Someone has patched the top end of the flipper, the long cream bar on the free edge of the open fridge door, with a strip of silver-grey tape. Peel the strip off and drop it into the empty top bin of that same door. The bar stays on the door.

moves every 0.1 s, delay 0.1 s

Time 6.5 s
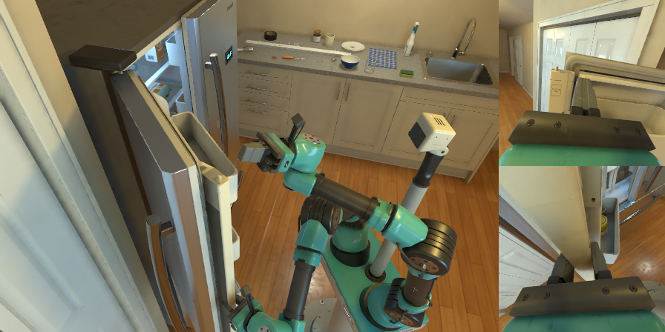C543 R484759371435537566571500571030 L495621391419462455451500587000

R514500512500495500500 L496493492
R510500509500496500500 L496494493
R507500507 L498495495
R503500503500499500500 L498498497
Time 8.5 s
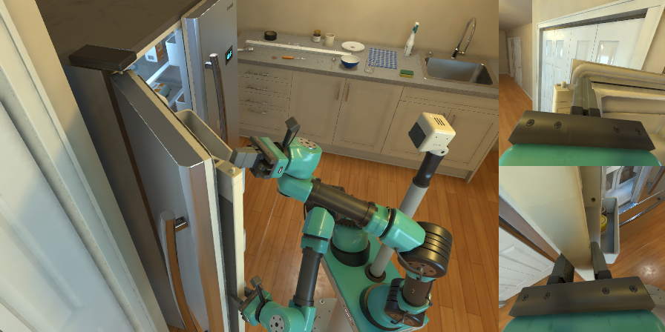C543 R490759376430537561566500575030 L490618383419462456452500588000

hold
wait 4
L499499499
L499497499
L499496499
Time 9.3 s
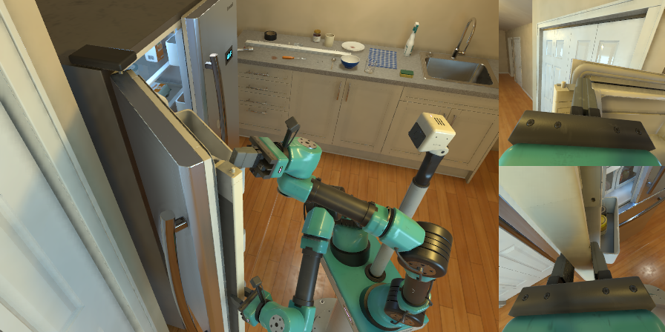C543 R490759376431537562566500575030 L490617384419462456452500588000

L499495498500500500500
L498495498
L498494497
L498494496
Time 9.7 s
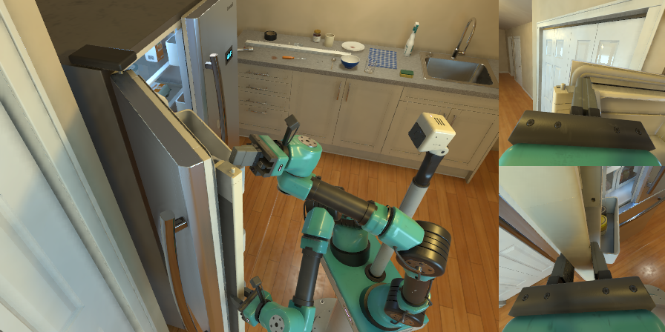C543 R489759376430537561566500575030 L490616384418463456452500588000

L498493496
L497493496
L497496497
L498498498
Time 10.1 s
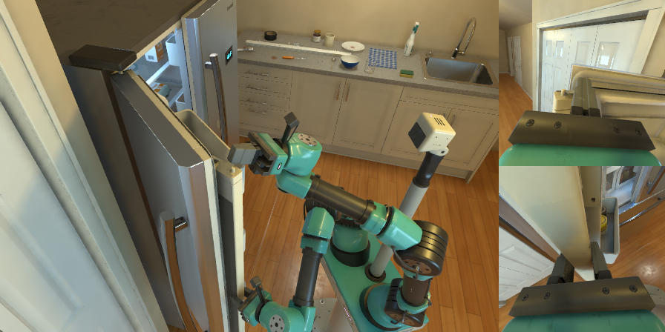C543 R489759376431537561566500575030 L489614382419463456452500588000

L498498498
hold
hold
hold
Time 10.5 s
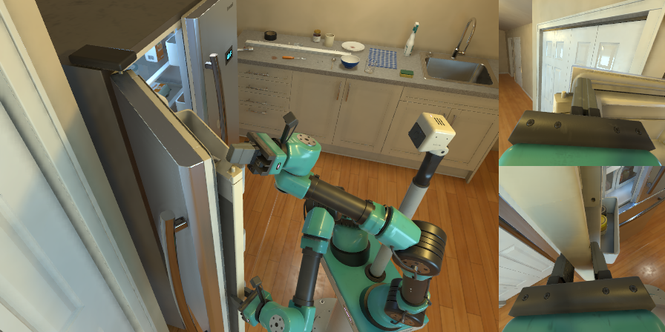C543 R490759376431537562566500575030 L489613382419462456452500588000

R501500501500496500500 L500500500500500500540
R502500502500492500500 L500499500500500500540
R502500503500487500500 L500499500500500500540
R502500504500483500500 L500499499500500500540
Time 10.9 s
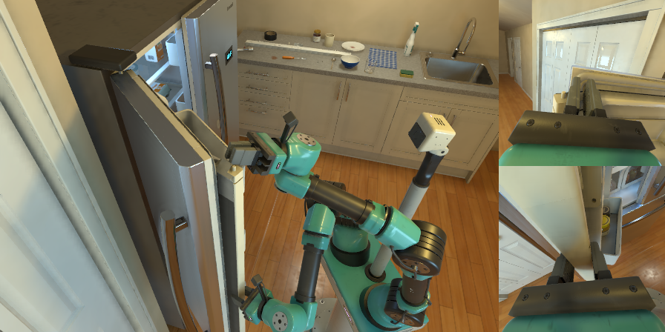C543 R490759377426537556560500580030 L489613382419462456452501588014

R503500505500482500500 L501498498500500500535
R503500506500483500500 L503497497
R503500506500483500500 L513492502501501500500
R503500506500484500500 L523486506501504500500
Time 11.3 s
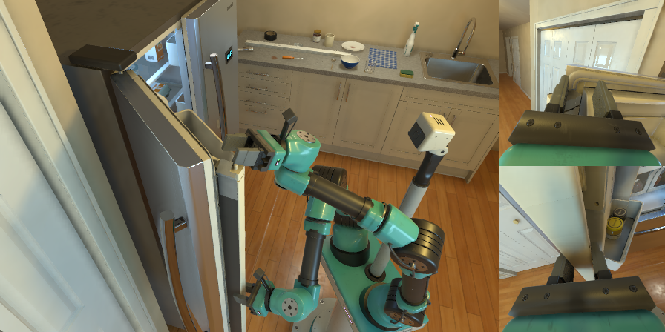C543 R490759378414537535537500593030 L489614386418463457453501589046

R502500505500487499500 L528479499500509501500
R499500502500489499500 L527479490500513501500
R499500502500491500500 L516484488499517500500
R501500502500492500500 L503490492499518499500
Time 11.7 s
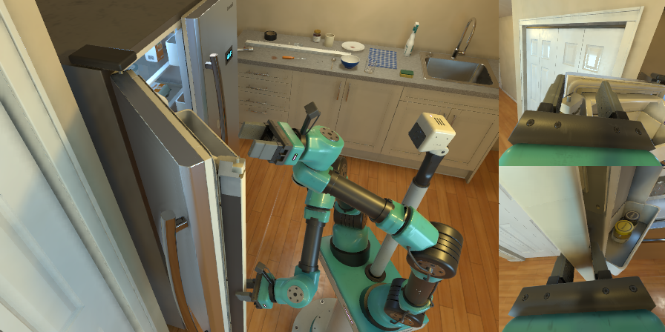C543 R491759380409537517518500598030 L498606385411463475473500596053

R501500501500493500500 L500491490499518500500
R501500502500494500500 L498493491499518500500
R501500502500494500500 L498495490499518500500
R501500502500494500500 L498497491499518500500
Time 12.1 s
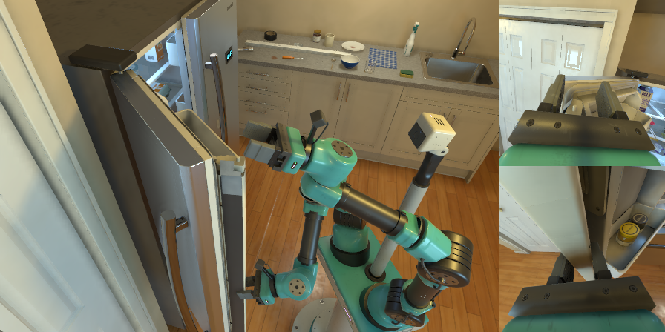C543 R491759381408537509509500600030 L498602381407463497497501600053

R500500501500494500500 L498499490499518500500
R500500502500494500500 L499499491499518500500
R500500502500494500500 L500501491499518500500
R500500502500494500500 L500503491500519500500
